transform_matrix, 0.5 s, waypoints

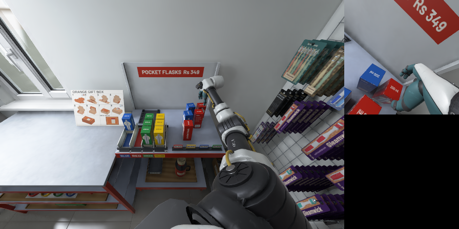R 470 -708 186, 0 0 -100, 84 -54 0, 70, tips 15 4 124, 24 89 125, 6 89 125, -10 40 66, -21 39 59. Base. Head -40 40. Camera 57 -62 674, 58 -49 -65, -64 -77 0
matrix: 0.535 0.845 0.001 0.470 0.845 -0.535 -0.003 -0.708 -0.002 0.002 -1.000 0.186; gripper: 0.070; thumb: 0.015 0.004 0.124; index: 0.024 0.089 0.125; middle: 0.006 0.089 0.125; ring: -0.010 0.040 0.066; little: -0.021 0.039 0.059
base: 0.000 0.000 0.000
head: -0.697 0.701

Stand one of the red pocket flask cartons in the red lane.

matrix: 0.535 0.845 0.001 0.471 0.845 -0.535 -0.003 -0.707 -0.002 0.002 -1.000 0.156; gripper: 0.063; thumb: 0.015 0.009 0.124; index: 0.024 0.084 0.125; middle: 0.006 0.084 0.125; little: -0.021 0.039 0.058
head: -0.695 0.701
